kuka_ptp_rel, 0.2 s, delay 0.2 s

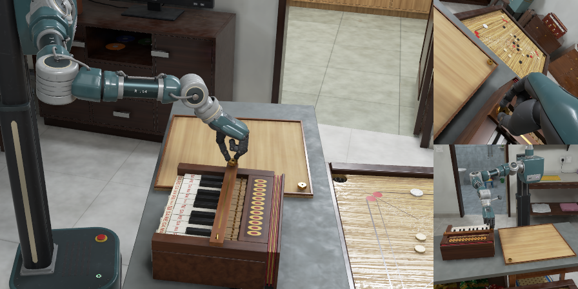R joints 42 82 -48 87 79 -47 8, 537 -497 157, 0 -1 -100, 100 -4 0, 1, tips 13 36 123, 19 59 124, 6 45 70, -10 42 62, -21 41 56. Torso joints 729. Base. Camera 310 -1855 960, 12 86 -49, 99 -12 2

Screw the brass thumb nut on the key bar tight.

PTP_REL {A1 -0.02, A2 0.03, A3 0.00, A4 0.01, A5 0.05, A6 0.03, A7 -0.02}
GRIP(8.6)
SET_thumb({thumb_x -3.0, thumb_y -15.9, thumb_z 3.9})
SET_index({index_x -3.4, index_y 16.3, index_z 4.0})
